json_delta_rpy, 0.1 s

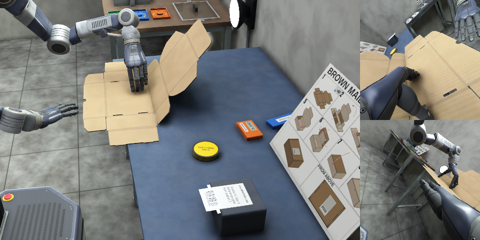R 234 -34 747, 21 30 -93, 53 76 37, 30, tips 55 104 75, 27 143 97, 4 154 101, -18 144 97, -40 121 87. L 513 123 834, 1 -3 -100, -10 99 -3, 96, tips 15 13 123, 21 -106 124, 4 -106 124, -13 -107 122, -29 -104 102. Base. Camera 506 -1357 1638, 11 83 -55, 99 -12 0

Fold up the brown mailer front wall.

{"right": {"position": {"x": 14.8, "y": 3.1, "z": -1.2}, "rotation": {"roll": -0.4, "pitch": 0.2, "yaw": -0.2}}, "left": {"position": {"x": 0.4, "y": 0.0, "z": -0.2}, "middle": {"middle_x": 0.2, "middle_y": 0.3, "middle_z": 1.3}}}
